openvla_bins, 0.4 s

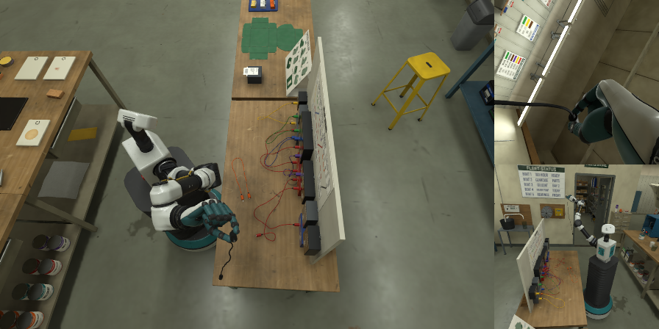R -37 166 631, 63 52 -58, 57 -82 -11, 2, tips 13 35 124, 16 60 126, 6 45 62, -10 43 56, -22 42 51. Base. Camera 1562, -5 -47 -88

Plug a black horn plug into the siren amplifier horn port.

131 112 140 121 128 136 0 128 128 128 128 128 128 128 128 128 128 128 128 128 128 128 128 128 128
